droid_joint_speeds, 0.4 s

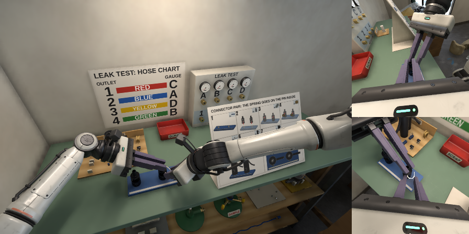R joints 89 41 -117 109 -134 37 -123, 533 -91 47, 49 36 -79, 58 -81 -1, 24. L joints 49 11 -42 59 92 -73 -73, 548 -61 82, -6 -86 -51, -100 7 0, 12. Torso joints 392. Base. Camera 156 -21 559, 80 -19 -56, -23 -97 0

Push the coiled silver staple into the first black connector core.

[-0.01, 0.01, 0.00, 0.01, -0.01, 0.00, 0.01, 0.86, 0.00, 0.00, 0.00, 0.00, 0.00, 0.00, 0.00, 0.93, 0.000, 0.000, 0.000, 0.000]
